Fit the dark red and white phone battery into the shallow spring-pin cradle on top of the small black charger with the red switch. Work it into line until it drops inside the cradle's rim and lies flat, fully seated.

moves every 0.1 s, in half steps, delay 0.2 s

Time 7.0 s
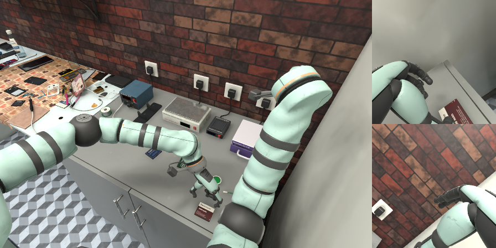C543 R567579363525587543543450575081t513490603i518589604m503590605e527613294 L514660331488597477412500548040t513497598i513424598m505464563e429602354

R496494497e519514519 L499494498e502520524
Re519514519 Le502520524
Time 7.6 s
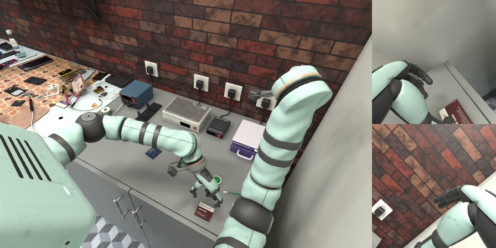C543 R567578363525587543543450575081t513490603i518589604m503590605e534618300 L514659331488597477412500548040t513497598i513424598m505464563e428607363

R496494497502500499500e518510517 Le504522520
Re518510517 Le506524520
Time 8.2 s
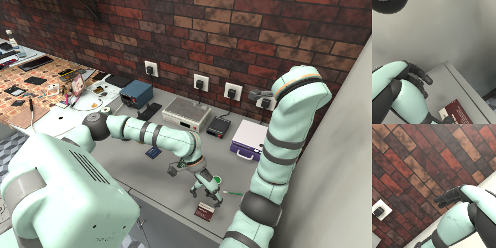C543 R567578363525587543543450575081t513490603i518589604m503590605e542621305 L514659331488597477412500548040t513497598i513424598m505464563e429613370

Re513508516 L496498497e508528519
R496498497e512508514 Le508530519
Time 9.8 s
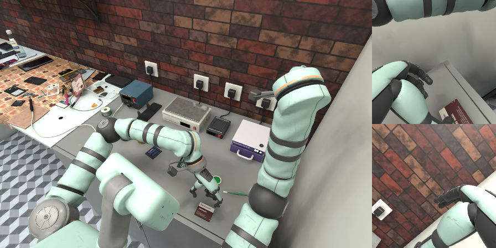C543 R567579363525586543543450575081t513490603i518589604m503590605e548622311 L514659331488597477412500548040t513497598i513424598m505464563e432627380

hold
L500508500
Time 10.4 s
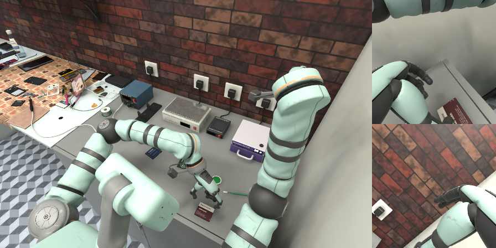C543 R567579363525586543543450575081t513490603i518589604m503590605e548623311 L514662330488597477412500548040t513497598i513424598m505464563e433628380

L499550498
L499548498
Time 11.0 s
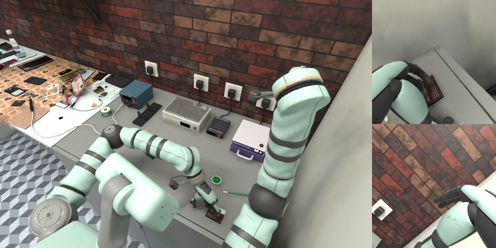C543 R567579363525586543543450575081t513490603i518589604m503590605e548623311 L514678330488597477412500548040t513497598i513424598m505464563e433638382

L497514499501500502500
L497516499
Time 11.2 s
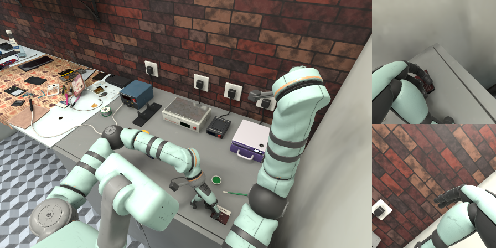C543 R567579363525586543543450575081t513490603i518589604m503590605e548623311 L514679330488597477412501548040t513497598i513424597m505464563e433639383

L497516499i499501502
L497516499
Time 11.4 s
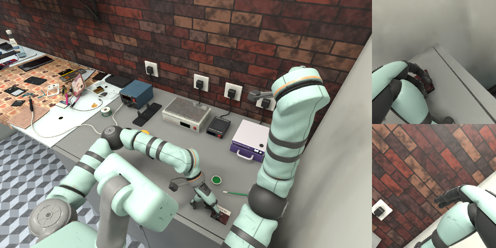C543 R567579363525586543543450575081t513490603i518589604m503590605e548623311 L514680330489597477412502548041t513497598i513424597m505464563e433640383

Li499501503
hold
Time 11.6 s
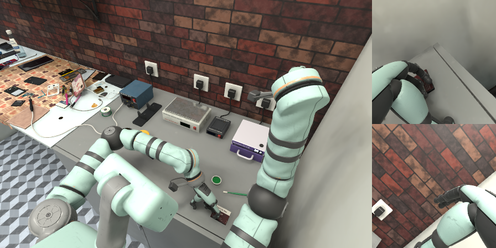C543 R567579363525586543543450575081t513490603i518589604m503590605e548623311 L514680330490597476412502548041t513497598i513424596m505464563e433640383

Li499501504
L497514499
L497508499
L499496498
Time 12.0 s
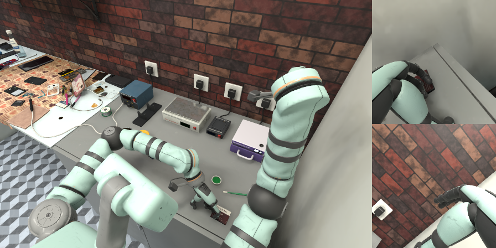C543 R567579363525586543543450575081t513490603i518589604m503590605e548623311 L514680330490597476412503548041t513497598i513424597m505464563e433640383

L503474496i499500502
R498494496 L512456496i499500501
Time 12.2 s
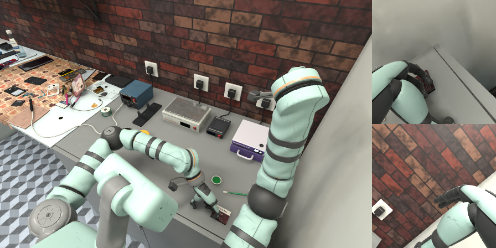C543 R567579363525587543543450575081t513490603i518589604m503590605e548623311 L514679330490597476412503548041t513497598i513424599m505464563e433640383

L531456490i500500499
L547472486501502502500i500500498
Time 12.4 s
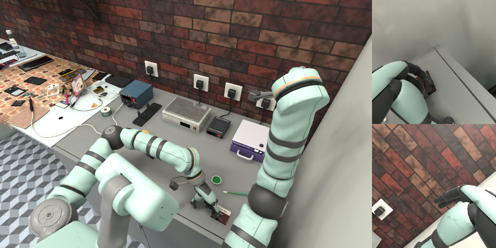C543 R568579364525587543543450575081t513490603i518589604m503590605e548623311 L515677330488597477412501548040t513497598i512425600m505464563e433638382

L548486488
R500500500 L540494490500502500500
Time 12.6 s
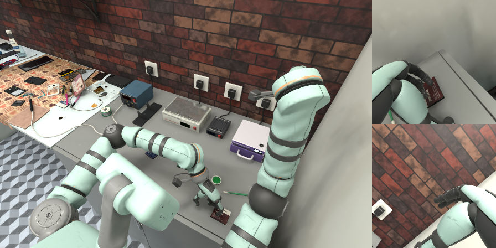C543 R567579363525586543543450575081t513490603i518589604m503590605e548622311 L518672330488597477412500548040t513497598i512425600m505464563e437636380

L526496493
L514496497
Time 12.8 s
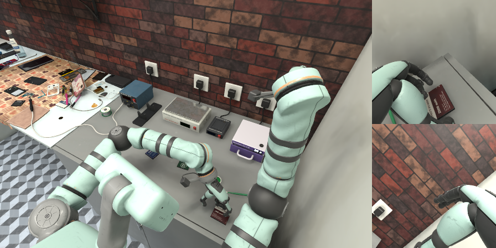C543 R567579363525586543543450575081t513490603i518589604m503590605e548623311 L524671328486596477413499549040t513497598i512425599m505464563e442635377

hold
hold
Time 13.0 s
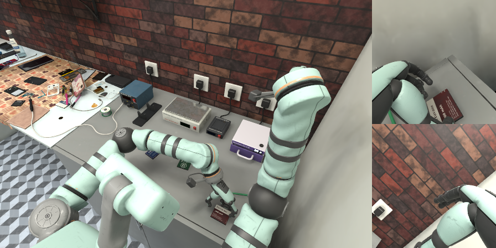C543 R568579363525587543543450575081t513490603i518589604m503590605e548623311 L527671328486596477413499550040t512497598i512425599m505464563e445636375

hold
hold
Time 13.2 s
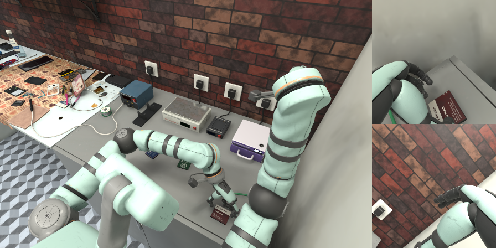C543 R568579363525586543543450575081t513490603i518589604m503590605e548623311 L528671327486596477413499550040t512497598i512425599m505464563e446636375

hold
hold
L496496497
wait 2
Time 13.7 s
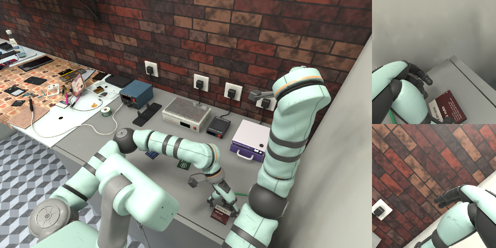C543 R568579363525587543543450575081t513490603i518589604m503590605e548623311 L528671328486596477413499549040t512497598i512425599m505464563e446636375

hold
L497502499500502500500
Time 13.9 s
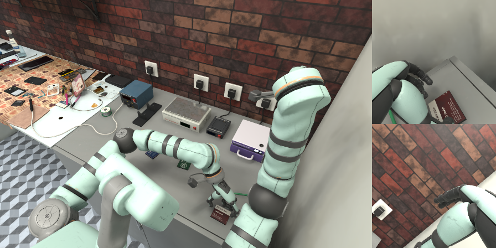C543 R568579363525586543543450575081t513490603i518589604m503590605e548623311 L528671327486596477413499549040t512497598i512425599m505464563e446635375

L497508499
L497516499501504497500
L497524499e505520504
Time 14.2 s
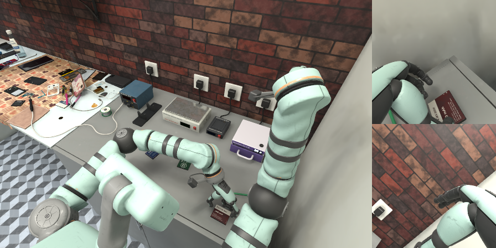C543 R568579363525587543543450575081t513490603i518589604m503590605e548623311 L528671327486596477413499550040t512497598i512425599m505464563e446636375

L497526499500504500500e504518503
L498524501
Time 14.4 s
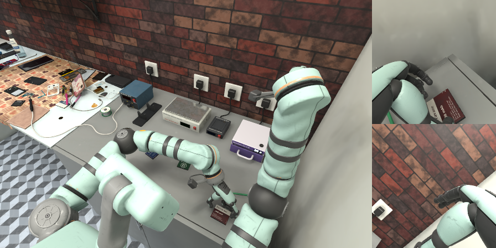C543 R568579363525587543543450575081t513490603i518589604m503590605e548623311 L528673327487597478414500551040t512497598i512425599m505464563e446637375

L497516499
L496512497
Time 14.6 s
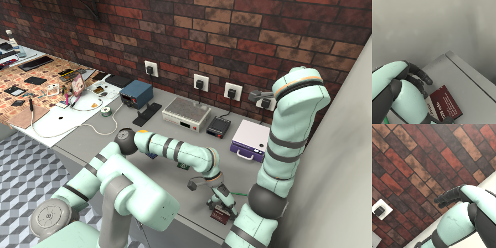C543 R568579363525587543543450575081t513490603i518589604m503590605e548623311 L528677328486597478415500552040t512497598i512425599m505464563e446639376

L499508498
L500508500
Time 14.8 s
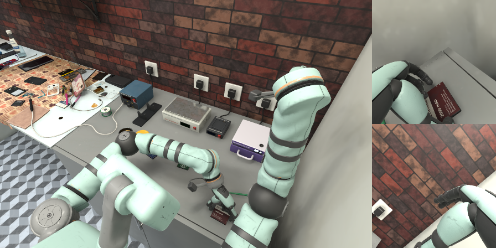C543 R568579363525587543543450575081t513490603i518589604m503590605e548623311 L528679328486597478415500553040t512497598i512425599m505464563e446640376

L497506499
L496508497
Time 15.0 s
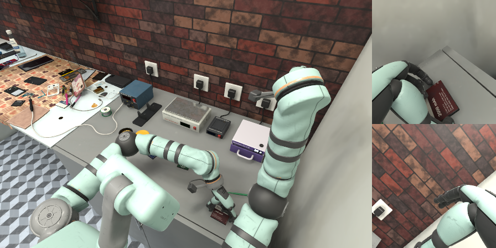C543 R568579363525586543543450575081t513490603i518589604m503590605e548623311 L528680327486597478415500553041t513497598i512425599m505464563e447641376

hold
Li501500500
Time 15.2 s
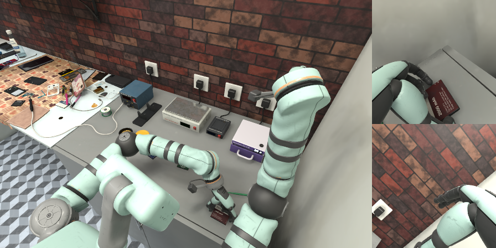C543 R567579363525586543543450575081t513490603i518589604m503590605e548623311 L528680328486597478415500552041t513497597i512424598m505464563e447641376

L499508498i501501500
hold
Lt499497497i500503497
L496506497t499495494i500506494
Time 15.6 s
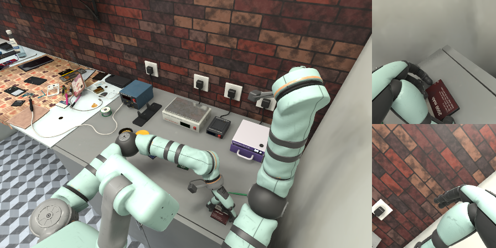C543 R567579363525587543543450575081t513490603i518589604m503590605e548623311 L528680328486597478415499552041t514497597i513424598m505464563e447641376

Lt499494495
Lt499495496i500505496
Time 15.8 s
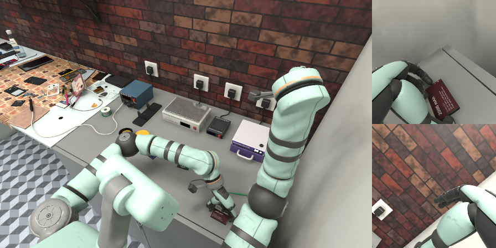C543 R567579363525587543543450575081t513490603i518589604m503590605e548623311 L528681328486597478415499553039t514496596i513426596m505464563e447641376

L498498496t499497500i500504499
L499500498t499496501i500506500m500500498
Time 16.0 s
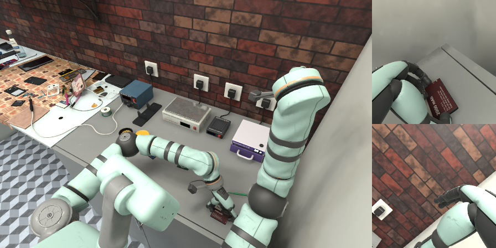C543 R568579363525587543543450575081t513490603i518589604m503590605e548623311 L528681328486597478415499553034t514493592i513428593m505464563e447642376

hold
L497504499t500495500i501506499m500500497
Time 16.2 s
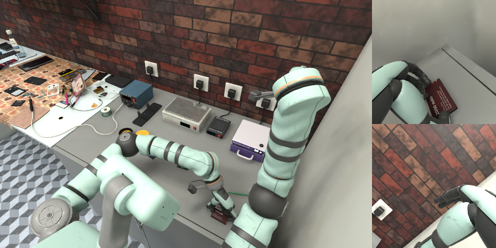C543 R568579363525586543543450575081t513490603i518589604m503590605e548623311 L528681328486597478415500553033t513492592i513429592m505464563e447642376

L497506499
hold
L497506499m500500498
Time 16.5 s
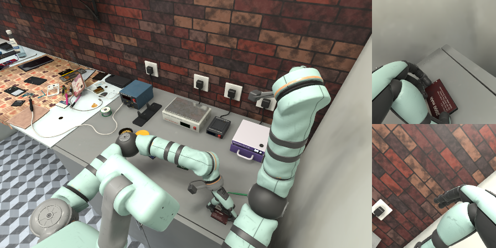C543 R567579363525586543543450575081t513490603i518589604m503590605e548623311 L528681327486597478415500552033t513492592i513430592m505464560e447642376

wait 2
L497502499
L497496499
L497490499
